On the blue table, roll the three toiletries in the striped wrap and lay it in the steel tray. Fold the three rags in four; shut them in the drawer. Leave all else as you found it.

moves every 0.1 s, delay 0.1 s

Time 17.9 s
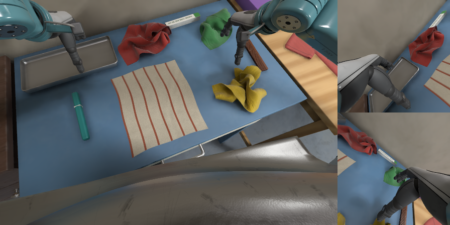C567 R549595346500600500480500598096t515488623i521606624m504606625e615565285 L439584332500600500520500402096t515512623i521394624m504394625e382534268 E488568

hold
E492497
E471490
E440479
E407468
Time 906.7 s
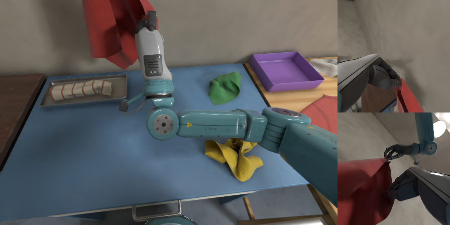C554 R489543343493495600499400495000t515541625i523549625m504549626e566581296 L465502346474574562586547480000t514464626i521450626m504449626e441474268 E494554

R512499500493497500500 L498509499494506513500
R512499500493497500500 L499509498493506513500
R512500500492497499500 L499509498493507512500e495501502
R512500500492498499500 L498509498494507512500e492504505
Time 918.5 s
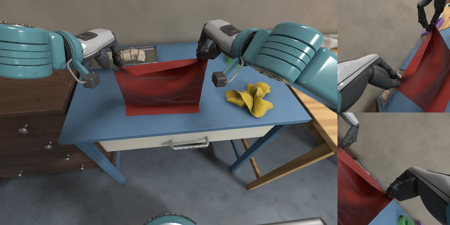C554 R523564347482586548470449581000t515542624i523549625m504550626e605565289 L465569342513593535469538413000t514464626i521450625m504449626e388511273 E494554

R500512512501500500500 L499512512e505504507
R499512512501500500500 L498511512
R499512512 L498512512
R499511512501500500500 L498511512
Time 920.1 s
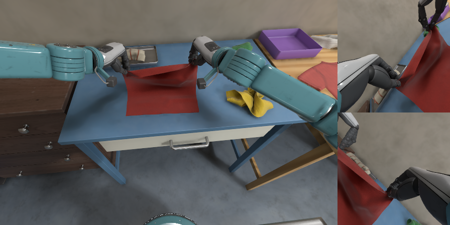C554 R522585367481584551471445578000t515542624i523549625m504550626e600573287 L463589362513593535469538413000t514464626i521450625m504449626e395525284 E494554

R499509509501501501500 L499509510
R500507507 L499507506
L499503503
R500501501
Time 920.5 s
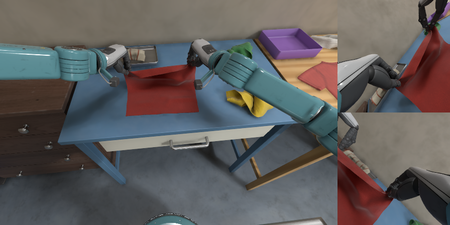C554 R521589371480583552472444578000t515542624i523549625m504550626e598575288 L463593366513593535469538413000t514464626i521450625m504449626e397528286 E494554

R500500500
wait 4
R501500501
hold
hold
hold
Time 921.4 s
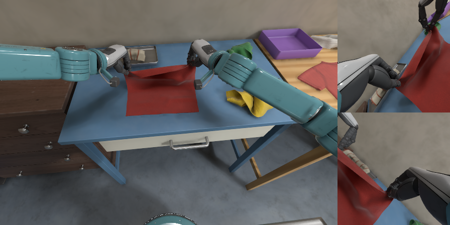C554 R521589372480583553472444578000t515542624i523549625m504550626e598576288 L463593367513593536469538413000t514464626i521450625m504449626e397528286 E494554

hold
R501501497 L500501498
R501503493 L500503495499500501500
R501505489 L500504492
R501507487500499499500 L500505490499500500500e498498498
R502508486 L501506489499500500500e499499499
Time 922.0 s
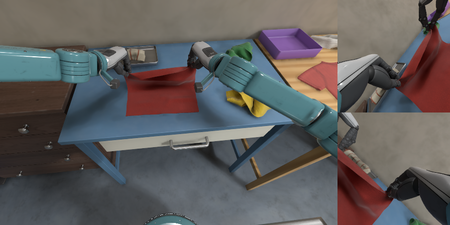C554 R521590369480583553472444578000t515542624i523549625m504550626e599577286 L463594365512593535468537413000t514464626i521450625m504449626e397528286 E494554

R502507485 L501505489499500501500e497500498
R502508485 L500506488498500501500
R501507486 L500506488
R502507486 L500506488498500501500
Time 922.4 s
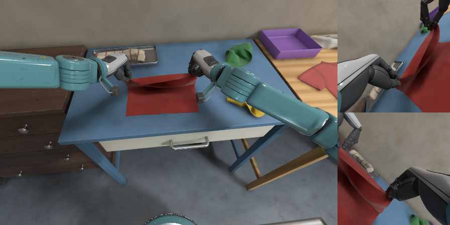C554 R522593363481583552471444578000t515542624i523549625m504550626e601579282 L463596360512594533468535412000t514464626i521450625m504449626e396528285 E494554

R502508485e506502492 L500507489
R502509486e506502492 L501507489498500501500
R502509486e505503491 L501507488
R502509487e504504491 L501507488498500501500
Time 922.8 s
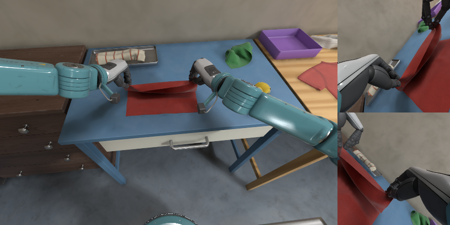C554 R523597357481583552471444578000t515542624i523549625m504550626e604580279 L463599355511594531468533411000t514464626i521450625m504449626e394530284 E494554

R502509486 L501507488498500501500
R502509486 L500507488498500501500
R502509487 L500507488498500500500
R501509487 L500508489497500500500
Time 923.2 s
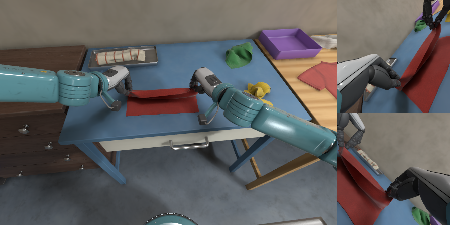C554 R523600351481583553471444578000t515542624i523549625m504550626e606582274 L464602350510595529468530410000t514464626i521450625m504448626e393531283 E494554

R501508487 L501507490
R502508489 L501507491498500501500
R502508491 L501506493498500501500
R502507493 L501506494498500501500
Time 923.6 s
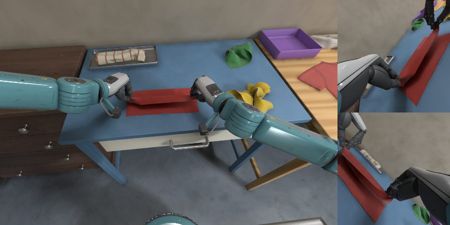C554 R524604346481583552471444578000t515542624i523549625m504550626e607584270 L464605345509596526468527409000t514464626i521450625m504448626e393532283 E494554

R501507493 L500506494498500501500
R501506493 L500507494498500501500
R501507493 L500507495498500501500e503498502
R501507493 L500506495498500501500
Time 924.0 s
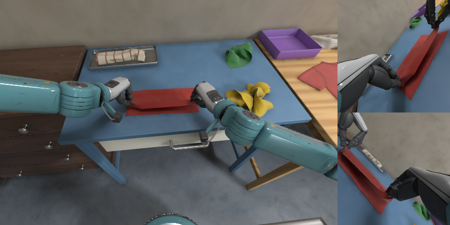C554 R524607342481583552471444578000t515542624i523549625m504550626e608585268 L465608342508597523467524409000t514464626i521450625m504448626e393533283 E494554

R501507493 L500505495498500501500
R501505495 L500505496498500501500
R501504496 L500504497
L500502499499500500500
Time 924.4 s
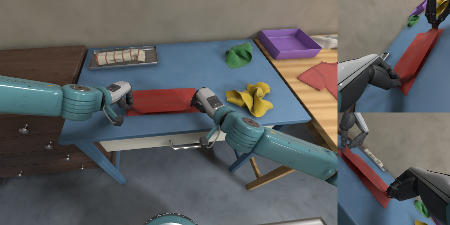C554 R524610340481583552471444578000t515542624i523549625m504550626e608586265 L465611340507598520467521408000t514464626i521450625m504448626e394533284 E494554

hold
L499500501
hold
hold
R501501501 L499501500
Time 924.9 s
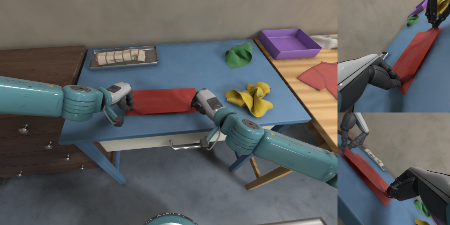C554 R524610339481583552471444578000t515542624i523549625m504550626e608587265 L465611340507598519467520408000t514464626i521450625m504448626e394533284 E494554

R500502501 L499502501499500501500
R500504502499500499500 L500504502498500501500
R500505502498500499500 L500505502497500501500
R500505502 L500506501497500501500
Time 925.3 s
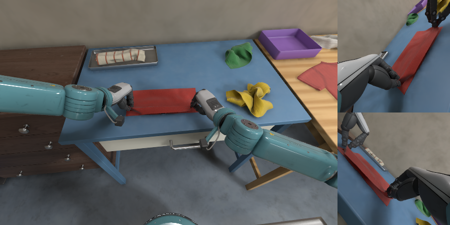C554 R524612339481584552470445578000t515542624i523549625m504550626e608587265 L465613340506598517467518407000t514464626i521450625m504448626e395533285 E494554

R500505502498500499500 L500505502498500501500
R500505502 L500504502498500501500
L500503501498501501500
R500502500
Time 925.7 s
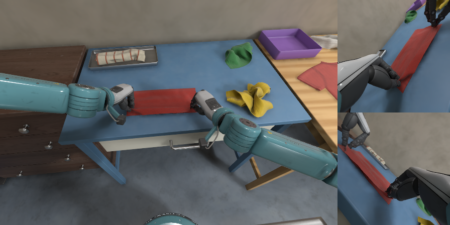C554 R524614340482585550470447579000t515542624i523549625m504550626e607587265 L465615341505599514466515407000t514464626i521450625m504448626e397533286 E494554

R500501500e501498503 L499501500
hold
hold
hold
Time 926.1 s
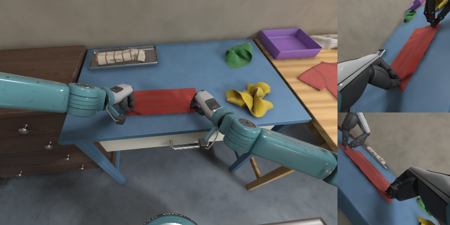C554 R524614340482585550470447579000t515542624i523549625m504550626e607587266 L465615341505599513466514407000t514464626i521450625m504448626e397532286 E494554

Lt503480493
Rt502509496i498495497m501499497 Lt502488495i500504498m500500498
R500499500500501500500t501496499i499507500m501508499 Lt501502498i501490500m500489499
Rt501487500i499516501m500513499 Lt501512499i500482500m500481500
Rt502485501i499516500m500512499 Lt501516500i500479500m500484500
Ri499510500m500508500 Lt500512500i500485499m500490500
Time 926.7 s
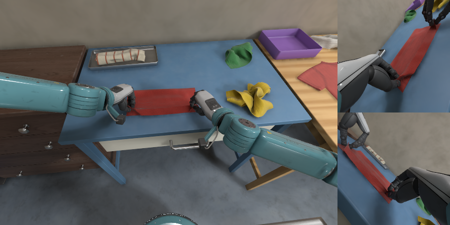C554 R524614340482585550471447580003t515538624i522556625m504558625e607587266 L465615341505599513466514407010t515466624i521443626m504438625e397532286 E494554

Rt500496500 Lt500505500i500494500
R500499500 Lm500499500
Ri500499500
hold
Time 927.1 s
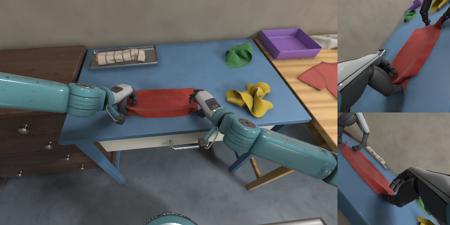C554 R524613340482585550471447580022t516528624i521566625m504565625e607587266 L465615341505599513466514407034t515478624i521428626m504429625e397532286 E494554

hold
hold
R501499497 L500497500
R502499495 L500494500500499500500
R504498492 L501491500
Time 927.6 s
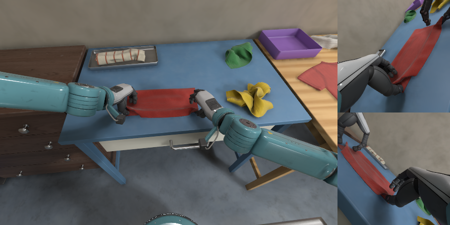C554 R524613339482585550471447579022t515528624i521565625m504565625e608586266 L465614340505599513466514407034t515478624i521429626m504429625e397532286 E494554

R505497490499500500500 L501489500500499500500
R506496489 L502487500500498500500
R508495490 L505487501499498500500e507487503
R511490493498499499500 L514487504499498500500
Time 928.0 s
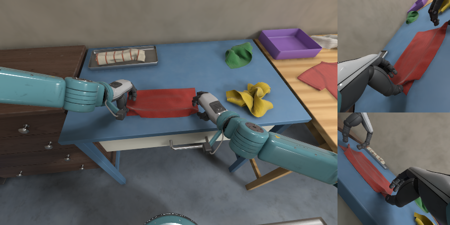C554 R527612335482585549471447580022t515528624i521565625m504565625e610585264 L465609341504599513468514406034t515478624i521429626m504429625e397529286 E494554

R514486496496498499500 L521488507498497501500
R516483499496497499500 L525488508498496501500
R516481500496496498500 L526487508498496501500
R516481499496496498500 L526487508498496500500e526491511
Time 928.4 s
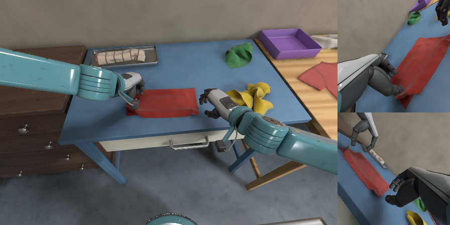C554 R533606333482588545467452581022t515528624i521565625m504565625e616578263 L474604343503599511473511405034t515478624i521429626m504429625e405524290 E494554

R517481499496497498500 L527488509499496500500e527490510
R519482500496497499500 L527491508499496500500e529494510
R521483502496497499500 L526493507499496501500
R524485503497498499500 L524497506499496500500
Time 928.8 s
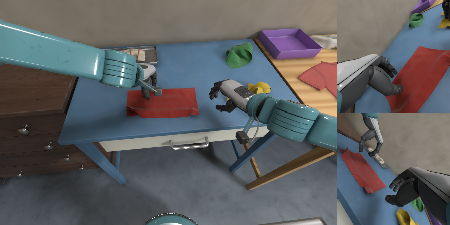C554 R540598333482591538462457582022t515528624i521565625m504565625e624566263 L485599346502600509478509403034t515478624i521429626m504429625e416521294 E494554

R526486504498498499500 L523500506499496500500e521508507
R527487505498498499500 L523502506499496500500e520514507
R527487505498498499500 L524502505499496500500e521512506
R527487505499498499500 L523502505499496500500
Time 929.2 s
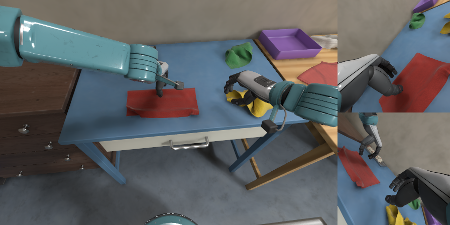C554 R551592334482592535459461582022t515528624i521565625m504565625e630552258 L496599349501600507484507402034t515478624i521429626m504429625e426524297 E494554

R527487505499498499500 L523502506499496500500
R527487505498498499500 L523502506499497500500
R527488505498498499500 L524502505499497500500
R527488504498498499500 L523501505499496500500
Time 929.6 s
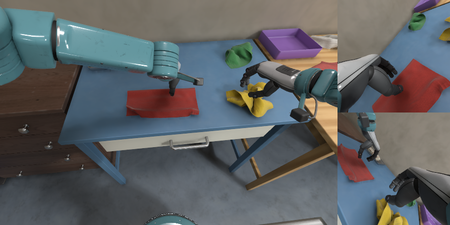C554 R563586336483593532456464582022t515528624i521565625m504565625e634541252 L505600351501600505489505401034t515478624i521429626m504429625e437527299 E494554

R527488504498498499500 L523502505499496500500e524516501
R522489504 L518502505500497500500e517516500
R515492503499499500500 L513502503500498500500e513513500
R508496501
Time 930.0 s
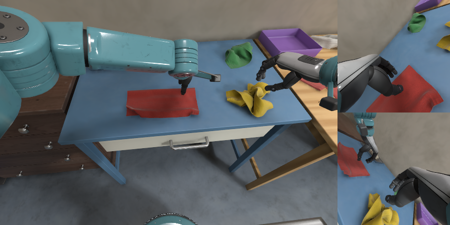C554 R573582338483594530454465582022t515528624i521565625m504565625e635533247 L514601353500600504495504400034t515478624i521429626m504429625e446533299 E494554

L502500500500499500500
hold
hold
hold
L500500501
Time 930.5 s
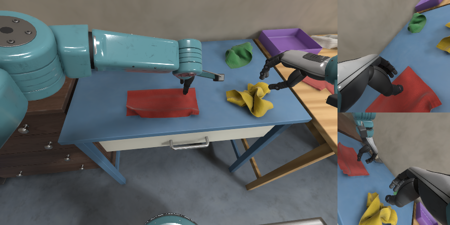C554 R574581338483594529453466582022t515528624i521565625m504565625e635532246 L515601353500600503496503400034t515478624i521429626m504429625e448534299 E494554

R499501500
L501500501
R500501500
hold
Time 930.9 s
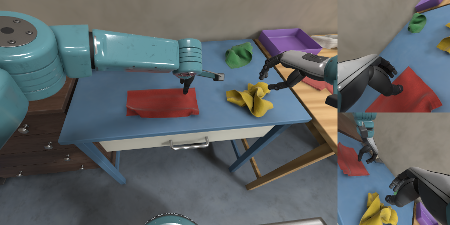C554 R574581338483594529453466582022t515528624i521565625m504565625e635532246 L515601353500600503496503400034t515478624i521429626m504429625e448534299 E494554

hold
L496501498500504500500
L492502495500508501500e483504501
L488502492500513501500e473507501
L486502490500516500500
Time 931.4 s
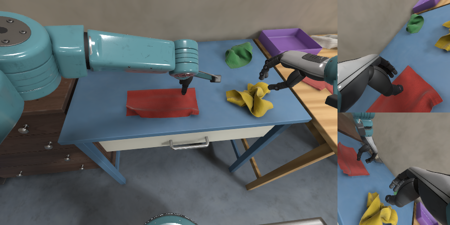C554 R574581338483594529453466582022t515528624i521565625m504565625e635532246 L514601352500600503490503401034t515478624i521429626m504429625e445535300 E494554

L484502489500518500500
L483503488500518501500
L483503489500518501500
L484503489500518501500
